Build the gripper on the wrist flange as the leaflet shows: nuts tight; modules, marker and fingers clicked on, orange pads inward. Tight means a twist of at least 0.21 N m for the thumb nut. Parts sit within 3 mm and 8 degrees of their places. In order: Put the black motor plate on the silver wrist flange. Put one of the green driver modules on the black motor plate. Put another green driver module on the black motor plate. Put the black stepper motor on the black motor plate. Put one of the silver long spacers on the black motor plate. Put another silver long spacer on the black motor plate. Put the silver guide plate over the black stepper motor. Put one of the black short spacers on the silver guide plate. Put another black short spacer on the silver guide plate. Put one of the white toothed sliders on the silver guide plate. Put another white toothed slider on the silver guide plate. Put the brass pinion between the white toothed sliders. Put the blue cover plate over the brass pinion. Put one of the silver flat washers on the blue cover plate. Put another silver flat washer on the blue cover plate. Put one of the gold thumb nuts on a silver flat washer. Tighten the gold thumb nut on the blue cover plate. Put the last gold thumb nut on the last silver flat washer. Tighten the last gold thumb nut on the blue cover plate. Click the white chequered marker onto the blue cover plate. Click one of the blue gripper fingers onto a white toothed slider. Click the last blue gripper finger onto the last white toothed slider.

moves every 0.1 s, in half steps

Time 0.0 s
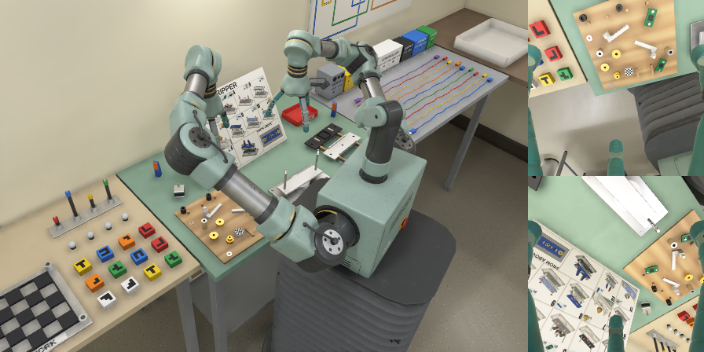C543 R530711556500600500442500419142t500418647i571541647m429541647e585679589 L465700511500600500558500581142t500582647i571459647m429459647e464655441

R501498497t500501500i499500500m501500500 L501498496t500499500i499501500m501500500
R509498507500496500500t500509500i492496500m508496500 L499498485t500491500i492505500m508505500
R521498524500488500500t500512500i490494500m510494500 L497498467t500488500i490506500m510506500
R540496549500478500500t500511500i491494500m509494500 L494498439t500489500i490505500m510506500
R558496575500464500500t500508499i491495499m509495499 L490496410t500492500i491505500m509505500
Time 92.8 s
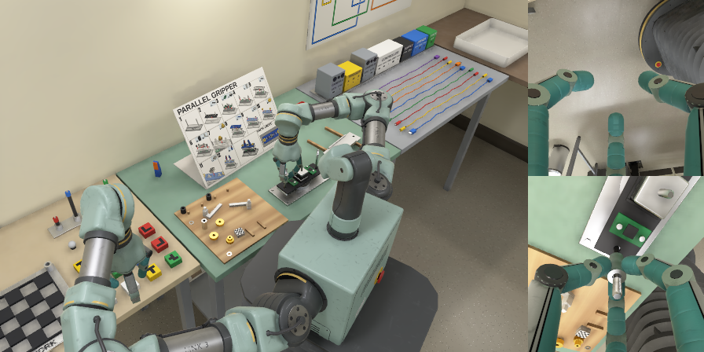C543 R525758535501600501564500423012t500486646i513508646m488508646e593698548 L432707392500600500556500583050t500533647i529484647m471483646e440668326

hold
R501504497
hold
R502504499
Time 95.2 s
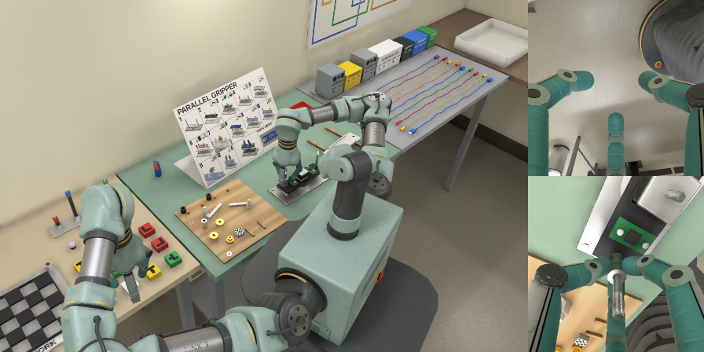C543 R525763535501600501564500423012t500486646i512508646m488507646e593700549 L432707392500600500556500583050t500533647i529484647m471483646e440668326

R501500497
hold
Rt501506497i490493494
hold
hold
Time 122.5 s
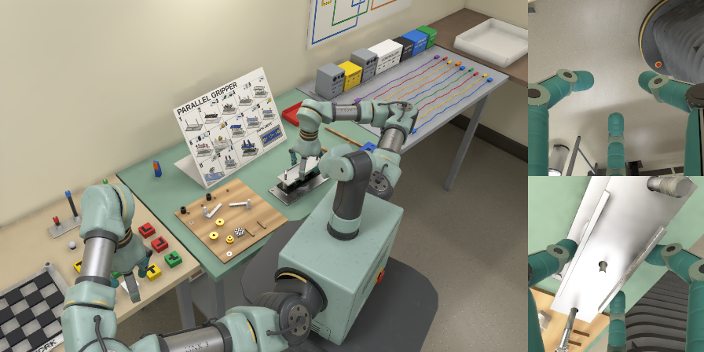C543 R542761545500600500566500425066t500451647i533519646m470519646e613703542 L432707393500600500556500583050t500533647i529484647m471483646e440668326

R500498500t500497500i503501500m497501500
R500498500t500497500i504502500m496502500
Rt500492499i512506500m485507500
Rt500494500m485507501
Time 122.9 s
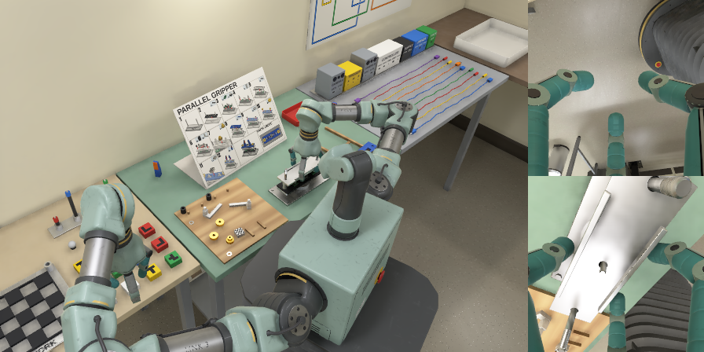C543 R542761545500600500566500425076t500446647i538522646m465522646e612703542 L432707392500600500556500583050t500533647i529484647m471483646e440668326

Rt500499500
Rt500503500i504502500m495502500
Rt500504500
R501476497
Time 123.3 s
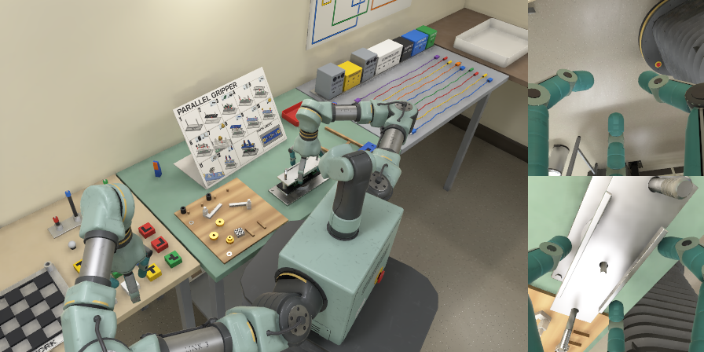C543 R542761545500600500566500425091t500445647i546526646m454527646e612703542 L432707392500600500556500583050t500533647i529484647m471483646e440668326

R501450497
R501442497
R501454497
hold
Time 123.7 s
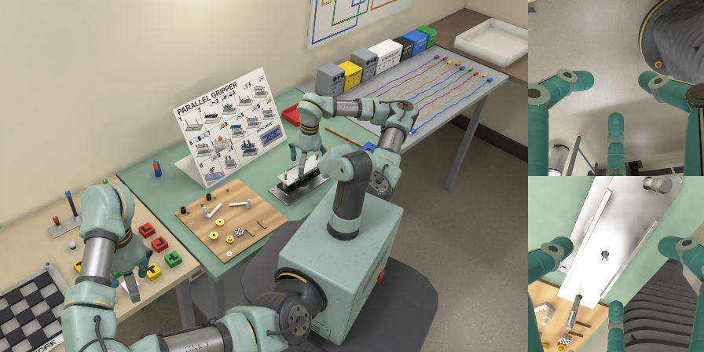C543 R542755545500600500566500425090t500446647i546526646m454527646e612702542 L432707392500600500556500583050t500533647i529484647m471483646e440668326

hold
hold
hold
R497476499500498500500t500501500i498499500m502499500
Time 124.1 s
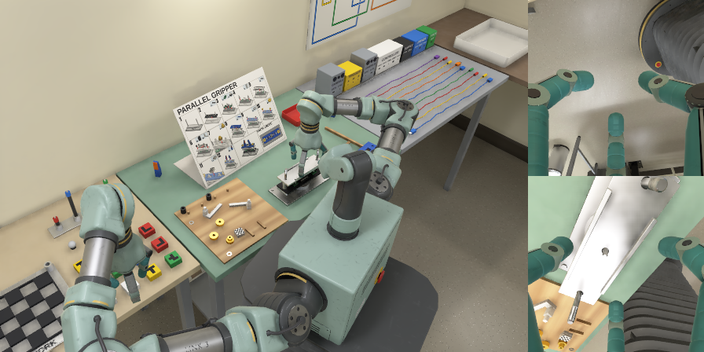C543 R542754545500600500566500425090t500446647i546526646m454527646e612702542 L432707393500600500556500583050t500533647i529484647m471483646e440668326

R488454496500492500500t500510500i491495500m509495500
R456434490500484500500t500512500i489494501m511494501
R419428481500474500500t500512499i489494500m511494500e414448532
R374440474500464500500t500512500i490494500m510494500e370434541
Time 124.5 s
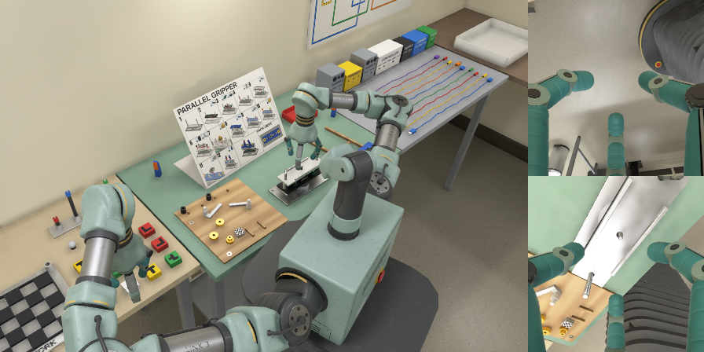C543 R535746544500600500572500431066t500459646i535520647m465521647e607699544 L432707392500600500556500583050t500533647i529484647m471483646e440668326

R340456466500456500500t500512500i489494500m511494500
R319474461500452500500t500511500i490494500m510494500
R310486458500450500500t500512500i490494500m510494500
R307496457501450502500t500504499i496498499m504497499
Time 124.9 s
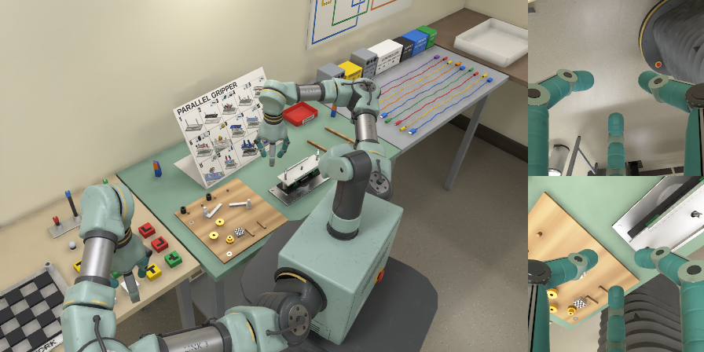C543 R509741538501600500587499450039t500473647i524514647m476514647e582689549 L432707393500600500556500583050t500533647i529484647m471483646e440668326

R307504455501450502500t500512496i485492494m515491494
R307516457501450502500t500501500i498499500m502499500
R310532458501450502500t500510497i488493495m512493495
R324554462501450502500t500498502i503502503m497502503
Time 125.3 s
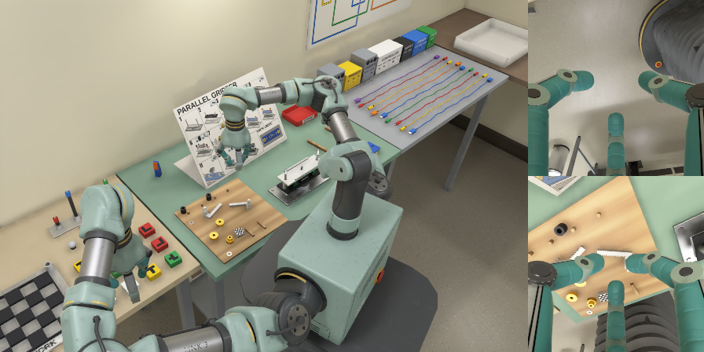C543 R480744532501600500597499474020t500480644i515509644m485509644e552686547 L432707392500600500556500583050t500533647i529484647m471483646e440668325

R347574466499454503500t500505499i494497498m506496498
R383590473499458503500t500496502i505503503m494503503
R418596482501464502500i504502502
R452590491501472502500
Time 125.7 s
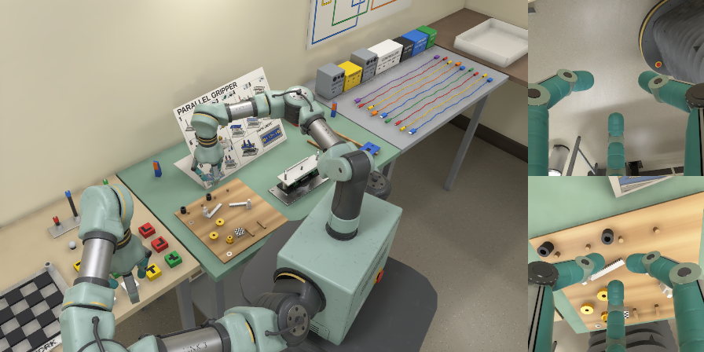C543 R462757527501600500600499495027t500478646i518511646m482510646e532692541 L431707392500600500556500583050t500533647i529484647m471483646e440668325

R477574495501480502500
R491548499
R500526500
R503510501501498502500
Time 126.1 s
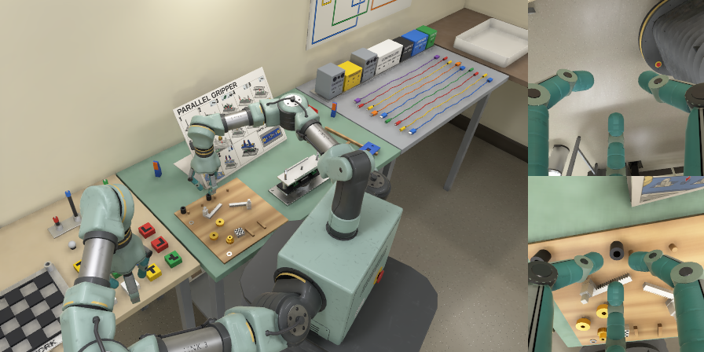C543 R460765527501600500600499502029t500477646i520511647m480511646e528697540 L432707392500600500556500583050t500533647i529484647m471483646e440668325

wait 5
R503498501
hold
hold
hold
R504512501
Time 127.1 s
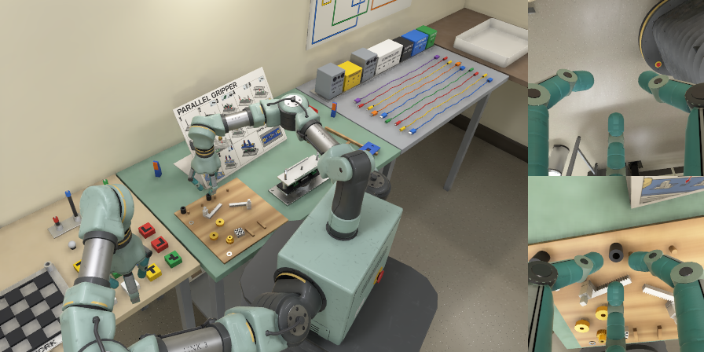C543 R460765527500600500600500502029t500477646i520511647m480511646e529698540 L432707392500600500556500583050t500533647i529484647m471483646e440668325

R504526501
R506542500501502502500
R504548499
R504544499
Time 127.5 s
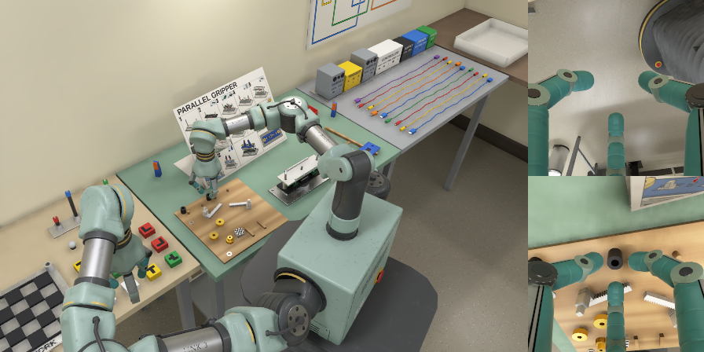C543 R460770527500600500600500502029t500477646i520511647m480511646e529701540 L432707392500600500556500583050t500533647i529484647m471483646e440668325

R502534499
R502522499
hold
hold
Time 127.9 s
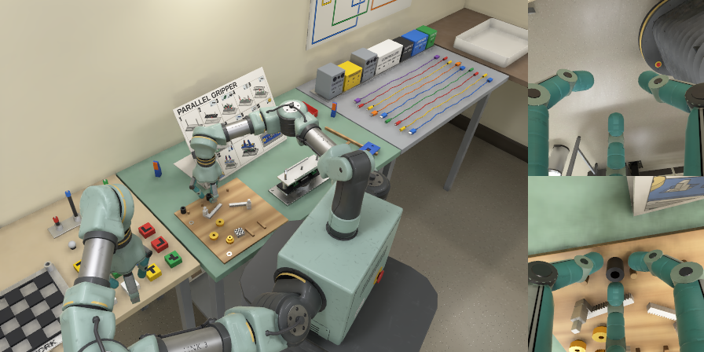C543 R460775527500600500600500502029t500477646i520511647m480511646e529704540 L432707392500600500556500583050t500533647i529484647m471483646e440668325

hold
hold
Rt500503500i496498500m503499500
Rt500504500m504498500
Ri496498500
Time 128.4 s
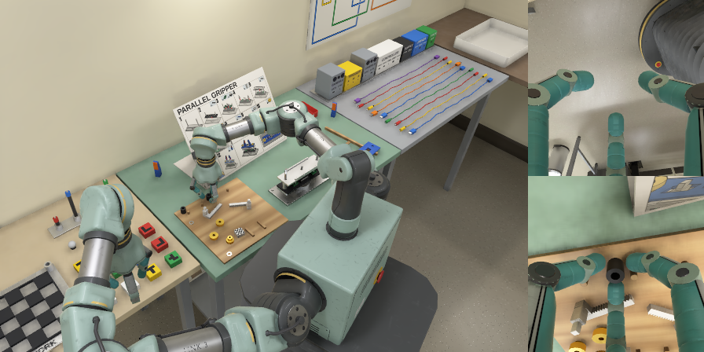C543 R460775527500600500600500502024t500480646i517510647m483510646e529704540 L432707392500600500556500583050t500533647i529484647m471483646e440668325

Rt500504500i496497500m504498500
Rt500504500i496497500m504498500
Rt500504500i496497500m504498500
Rt500504500i495498500m504498500
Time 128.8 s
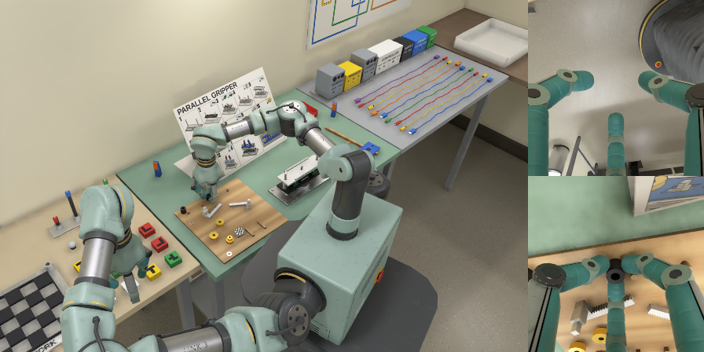C543 R460775527500600500600500502015t500484647i513507647m486508647e529704540 L432707392500600500556500583050t500533647i529484647m471483646e440668325

Rt500500501i499500500m501500500
Rt500502498i495498497m504497497
Rt500506497i491495495m509495495
Rt500508495i489493493m511493493
Ri490494494m511494494
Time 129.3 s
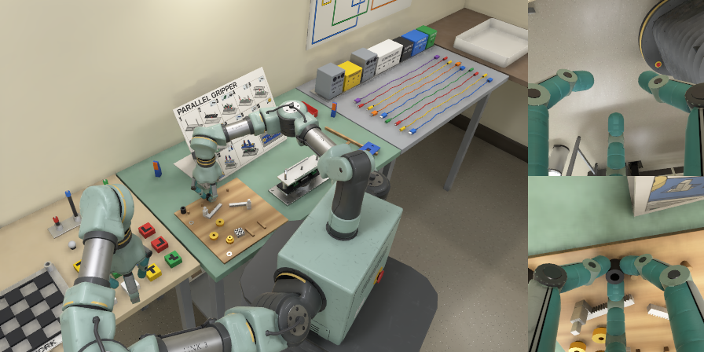C543 R460775527500600500600500502013t500485646i512506646m487507646e529704540 L432707392500600500556500583050t500533647i529484647m471483646e440668325

Rt500507497
Ri490496495m510495495
hold
hold
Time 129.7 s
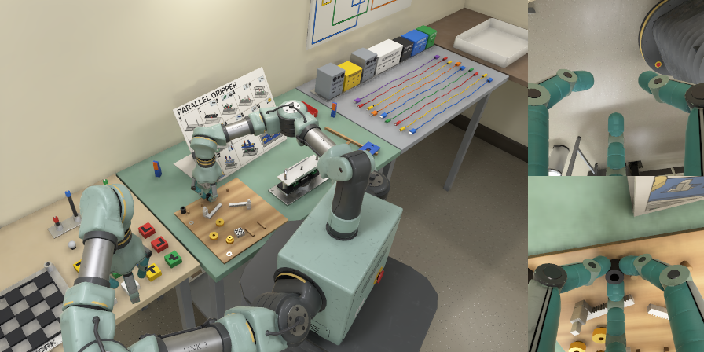C543 R460775527500600500600500502012t500485646i511506646m487507646e529704540 L432707392500600500556500583050t500533647i529484647m471483646e440668325

R504476499
R506450500
R513414500500498500500
R524386502
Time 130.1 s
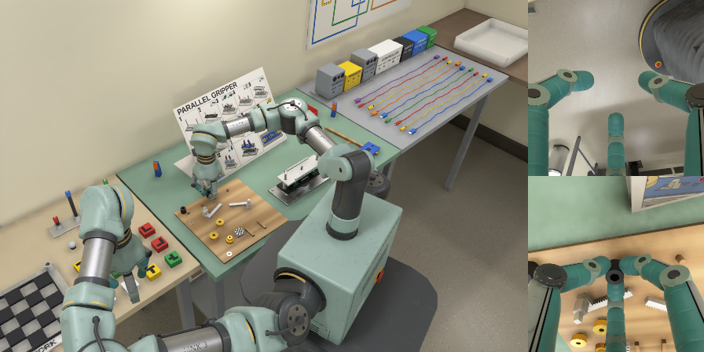C543 R460770527500600500600500502012t500485646i511506646m487507646e530701541 L432707392500600500556500583050t500533647i529484647m471483646e440668325

R557370506
R592366510500498500500
R634388513500496500500
R662414516
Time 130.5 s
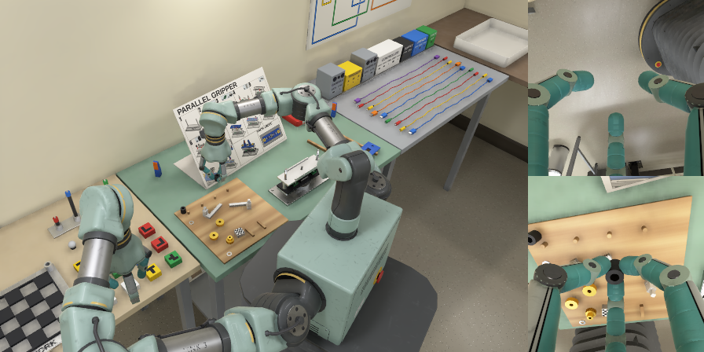C543 R471751529499600501600501503012t500485646i511506646m487507646e540689544 L431707392500600500556500583050t500533647i529484647m471483646e440668325

R682448517499496498500
R691470519
R689488519499496498500
R677494517
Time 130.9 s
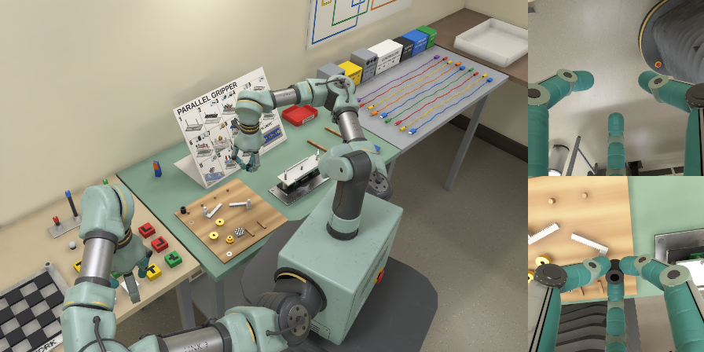C543 R497745532499600501600501505012t500485646i511506646m487507646e566687549 L432707392500600500556500583050t500533647i529484647m471483646e440668325

R658498515
R635500512499498498500
R607500510
R580498506
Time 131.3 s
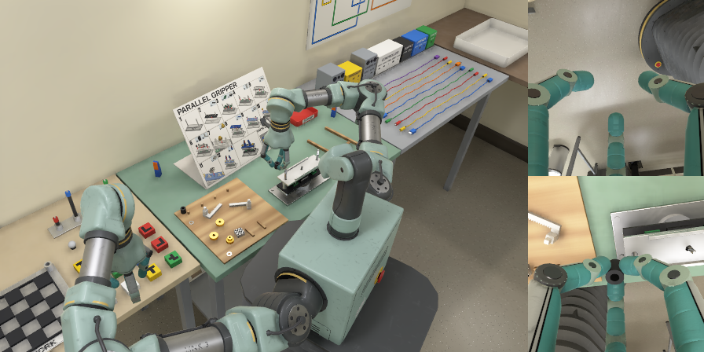C543 R519745535499600500600501506012t500485646i511506646m487507646e588690549 L432707392500600500556500583050t500533647i529484647m471483646e440668325

R550498504
R528498501
hold
hold
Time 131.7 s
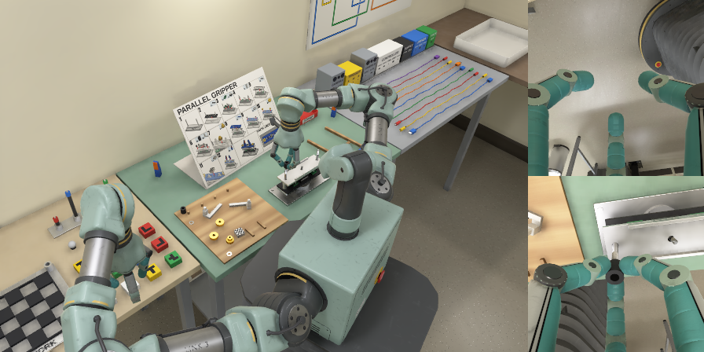C543 R525745535500600500600500506012t500485646i511506646m487507646e595692547 L432707392500600500556500583050t500533647i529484647m471483646e440668326

hold
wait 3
R499496496
hold
hold
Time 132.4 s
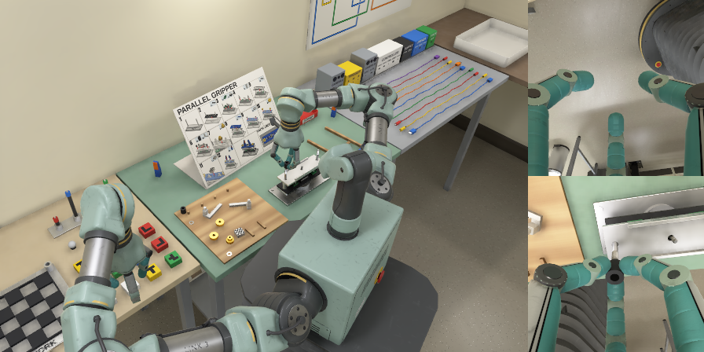C543 R525745535500600500600500506012t500485646i511506646m487507646e594692547 L432707392500600500556500583050t500533647i529484647m471483646e440668326

R501498497
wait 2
R502500499
R503502501498500501500
R501506502
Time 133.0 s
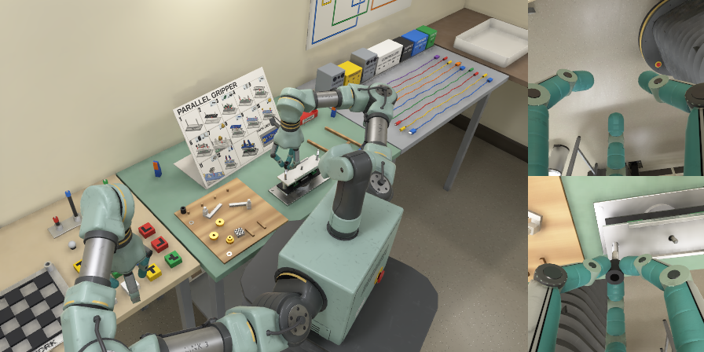C543 R525745535500600500600500506012t500485646i511506646m487507646e594692548 L432707392500600500556500583050t500533647i529484647m471483646e440668326

R501510502
R502512499
R502514499
R502514499
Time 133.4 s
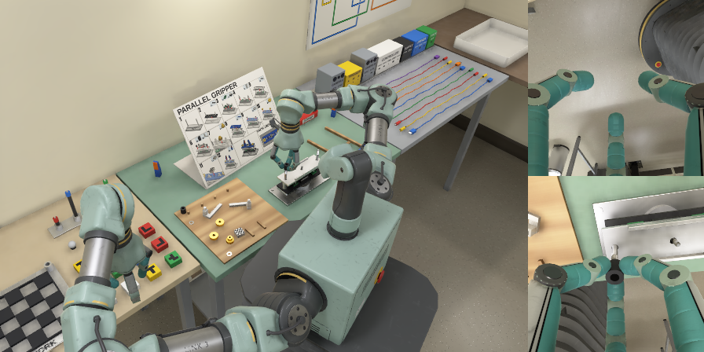C543 R525747536500600499600500506012t500485646i511506646m487507646e595693548 L432707392500600500556500583050t500533647i529484647m471483646e440668326

R502514499
R502514499i491496496m510494495
R501514497
R501514497
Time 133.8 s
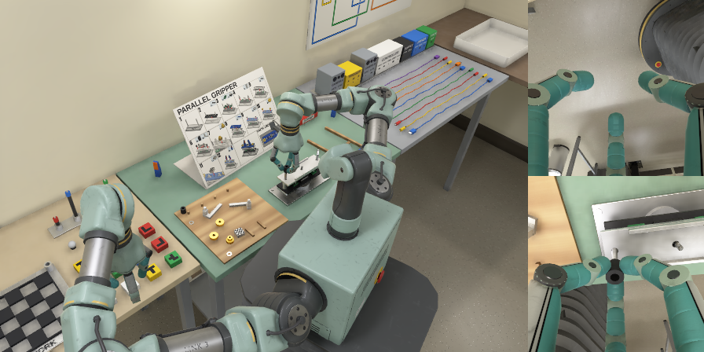C543 R525750536500600499600500506012t500485646i511506646m487507646e595694548 L432707392500600500556500583050t500533647i529484647m471483646e440668326

R501514497
R502514499501500502500
R502514499
R502514499
